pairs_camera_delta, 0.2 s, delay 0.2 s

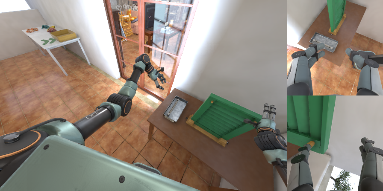R 711 126 575, 66 -37 65, -2 -88 -48, 126, tips 0 -74 146, 12 74 146, -12 73 147. L 143 -79 715, 64 59 49, -25 76 -59, 54, tips 0 36 145, 12 -35 146, -12 -35 146. Base. Head 17 50. Camera 981, 0 -65 -76

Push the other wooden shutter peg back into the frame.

R: position x=+10 y=-13 z=+5 rotation rx=+2.8 ry=+1.3 rz=-2.2 grip=-11 thumb thumb_x=+0 thumb_y=+24 thumb_z=+6 index index_x=+0 index_y=+0 index_z=+0 middle middle_x=+0 middle_y=+1 middle_z=+0 | L: position x=+2 y=-1 z=+3 rotation rx=-0.1 ry=-0.1 rz=+0.1 grip=+1 thumb thumb_x=+0 thumb_y=+0 thumb_z=+0 index index_x=+0 index_y=+0 index_z=+0 middle middle_x=+0 middle_y=+0 middle_z=+0 | base forward=+0 left=+0 turn_left=+0.0
